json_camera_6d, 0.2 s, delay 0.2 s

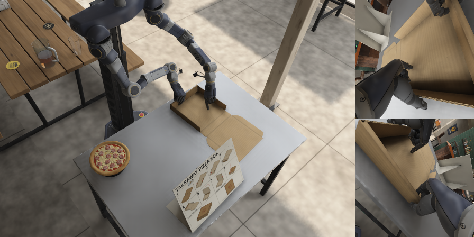R -3 -106 2010, -25 79 56, 79 50 -36, 3, tips 14 35 124, 16 64 125, 6 44 64, -10 41 58, -21 41 53. L 217 -115 2034, 27 56 78, 26 -83 50, 73, tips 15 12 123, 15 -108 123, 6 -44 74, -10 -40 66, -21 -39 60. Base. Camera 2389, 4 -62 -79
{"right": {"position": [-0.003, -0.106, 2.010], "rotation": [0.568, -0.353, 0.744, 0.785, 0.504, -0.360], "gripper": 0.003, "thumb": [0.014, 0.035, 0.124], "index": [0.016, 0.064, 0.125], "middle": [0.006, 0.044, 0.064], "ring": [-0.010, 0.041, 0.058], "little": [-0.021, 0.041, 0.053]}, "left": {"position": [0.217, -0.115, 2.034], "rotation": [-0.927, -0.071, 0.368, 0.261, -0.826, 0.499], "gripper": 0.073, "thumb": [0.015, 0.012, 0.123], "index": [0.015, -0.108, 0.123], "middle": [0.006, -0.044, 0.074], "ring": [-0.010, -0.040, 0.066], "little": [-0.021, -0.039, 0.060]}, "base": [0.000, 0.000, 0.000]}

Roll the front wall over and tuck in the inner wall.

{"right": {"position": [-0.004, -0.104, 2.013], "rotation": [0.566, -0.354, 0.745, 0.786, 0.506, -0.356], "gripper": 0.000, "thumb": [0.015, 0.042, 0.122], "index": [0.016, 0.057, 0.123], "middle": [0.006, 0.044, 0.069], "ring": [-0.011, 0.041, 0.061], "little": [-0.021, 0.041, 0.055]}, "left": {"position": [0.215, -0.111, 2.041], "rotation": [-0.925, -0.088, 0.368, 0.268, -0.840, 0.472], "gripper": 0.073, "thumb": [0.015, 0.012, 0.123], "index": [0.020, -0.113, 0.120], "middle": [0.006, -0.044, 0.074], "ring": [-0.010, -0.040, 0.066], "little": [-0.021, -0.039, 0.060]}, "base": [0.000, 0.000, 0.000]}
